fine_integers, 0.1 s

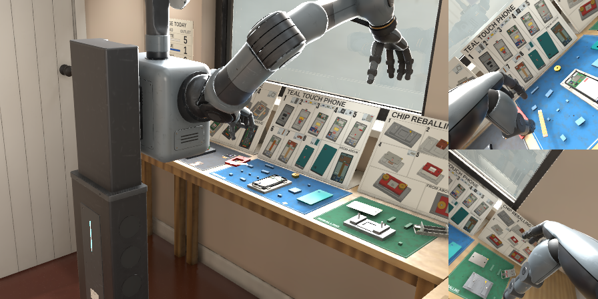R 466 -421 437, 1 0 -100, 100 0 1, 96, tips 17 -13 122, 29 106 123, 6 107 125, -18 107 121. L 484 124 141, -1 -2 -100, -99 16 1, 27, tips 17 -17 123, 26 -77 125, 6 -44 67, -13 -42 59. Base. Camera -720 -1128 667, 63 70 -32, 75 -66 3
46634,-42076,43735,22150,22209,75,9600,1686,-1272,12193,2906,10596,12349,560,10700,12461,-1797,10679,12108,48408,12409,14080,20171,-23768,188,2675,1687,-1719,12343,2627,-7691,12471,560,-4397,6706,-1340,-4169,5903,0,0,0

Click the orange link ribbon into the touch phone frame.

46644,-42133,43697,22159,22220,87,9600,1682,-1267,12195,2905,10593,12351,560,10697,12462,-1797,10676,12109,48229,6625,13667,21687,-22403,210,2394,1687,-1819,12343,2627,-7591,12471,560,-4397,7506,-1340,-4069,6703,0,2,-1
